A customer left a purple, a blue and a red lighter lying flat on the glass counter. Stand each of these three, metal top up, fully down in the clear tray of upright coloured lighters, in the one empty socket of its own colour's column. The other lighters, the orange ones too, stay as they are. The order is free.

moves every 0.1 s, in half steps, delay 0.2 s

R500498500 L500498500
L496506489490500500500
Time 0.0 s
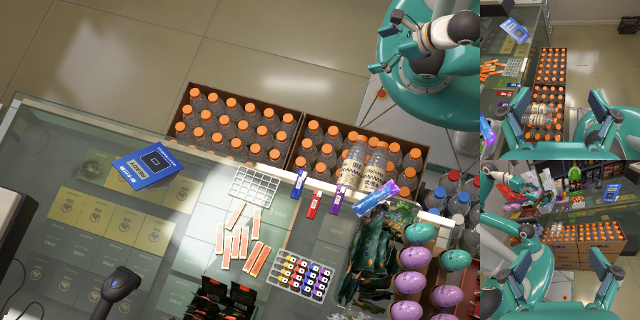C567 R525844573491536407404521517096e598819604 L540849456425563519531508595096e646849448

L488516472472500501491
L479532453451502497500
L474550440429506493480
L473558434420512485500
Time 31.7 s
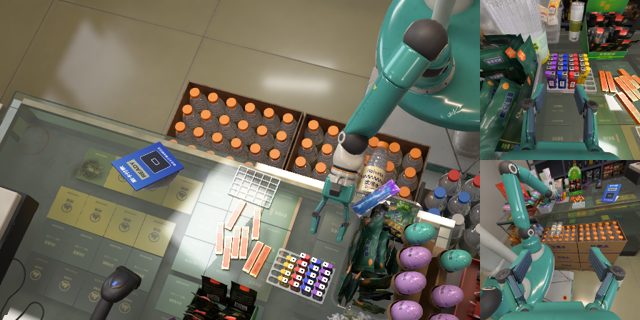C567 R525844574491536407404521517096e598819604 L507892360470547417407505537058e564818443

L503464518520502496500
L500466512515504501500
L501472506509504504500
L502486502505502503500
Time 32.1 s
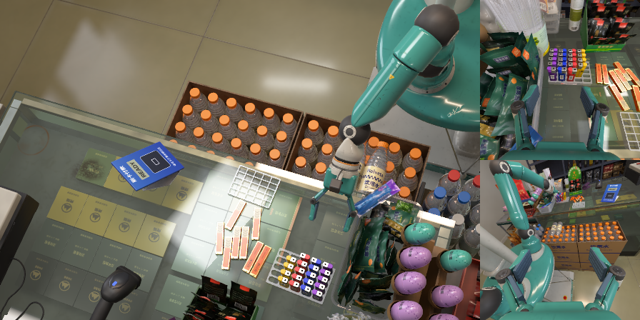C567 R525844574491536407404521517096e598819604 L508885364471560426408503539073e570815449

L502494500
hold
hold
hold
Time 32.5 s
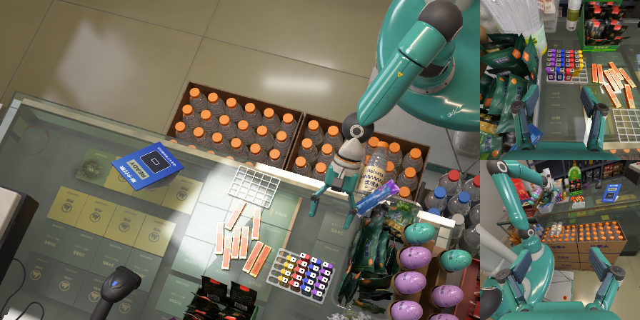C567 R525844574491536407404521517096e598819604 L508883364469562428408500540073e572814451

hold
hold
hold
L500498500
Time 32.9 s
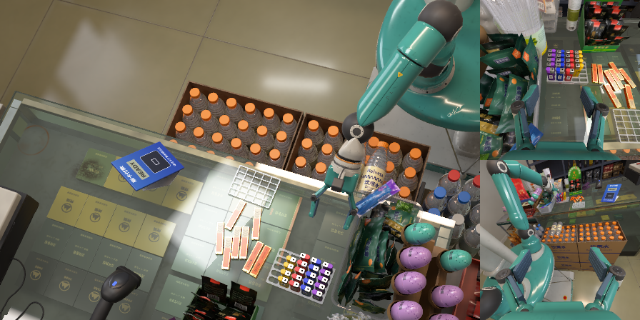C567 R525844573491536407404521517096e598819604 L508883364469562428408500540073e572814451

hold
hold
hold
hold
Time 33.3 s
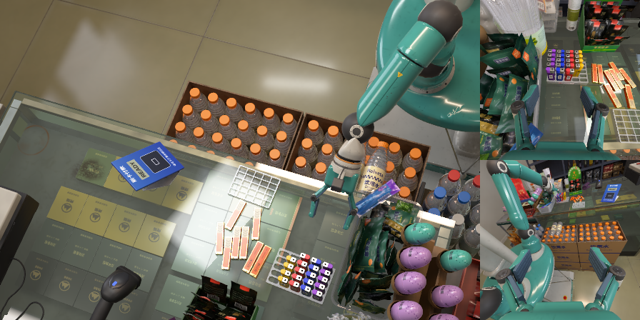C567 R525844573491536407404521517096e598819604 L508883364469562428408500540073e572814451

done
